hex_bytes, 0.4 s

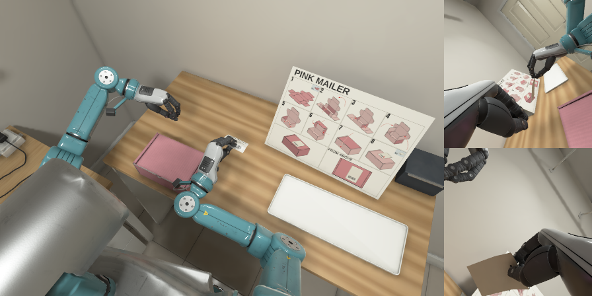R -16 687 460, 56 49 67, 19 -86 47, 0, tips 16 41 124, 21 55 125, 4 52 124. L -196 678 575, 43 90 -7, -89 44 12, 0, tips 14 -41 124, 21 -51 126, 4 -50 125. Base. Camera 873, -5 83 55, 100 6 0

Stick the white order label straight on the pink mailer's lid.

C1F7AB6C57F18697C6FF5800800800800800800800800800800800800800800800FED800800800800800800800800800800800800
